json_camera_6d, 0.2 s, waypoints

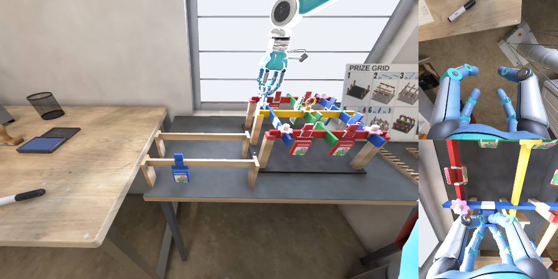R 203 -171 531, -2 78 62, -71 43 -56, 7, tips 0 -10 122, 9 0 123, 0 10 123, -9 0 123. L -393 40 45, 0 79 62, 82 -36 46, 48, tips 0 31 123, 31 0 123, 0 -31 123, -31 0 123. Base. Head -32 38. Camera 1141, 0 -79 -62
{"right": {"position": [0.203, -0.171, 0.531], "rotation": [0.709, 0.449, -0.544, -0.705, 0.431, -0.563], "gripper": 0.007, "thumb": [0.000, -0.010, 0.122], "index": [0.009, 0.000, 0.123], "middle": [0.000, 0.010, 0.123], "ring": [-0.009, 0.000, 0.123]}, "left": {"position": [-0.393, 0.040, 0.045], "rotation": [-0.579, -0.504, 0.641, 0.815, -0.356, 0.457], "gripper": 0.048, "thumb": [0.000, 0.031, 0.123], "index": [0.031, 0.000, 0.123], "middle": [0.000, -0.031, 0.123], "ring": [-0.031, 0.000, 0.123]}, "base": [0.000, 0.000, 0.000], "head": [-0.557, 0.663]}

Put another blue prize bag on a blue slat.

{"right": {"position": [0.209, -0.169, 0.533], "rotation": [0.709, 0.446, -0.546, -0.705, 0.434, -0.561], "gripper": 0.000, "thumb": [0.000, 0.003, 0.114], "index": [-0.012, 0.000, 0.108], "middle": [0.000, -0.011, 0.109], "ring": [0.014, 0.000, 0.107]}, "left": {"position": [-0.393, 0.040, 0.045], "rotation": [-0.579, -0.504, 0.641, 0.815, -0.356, 0.457], "gripper": 0.048, "thumb": [0.000, 0.031, 0.123], "index": [0.031, 0.000, 0.124], "middle": [0.000, -0.031, 0.123], "ring": [-0.031, 0.000, 0.123]}, "base": [0.000, 0.000, 0.000], "head": [-0.557, 0.663]}
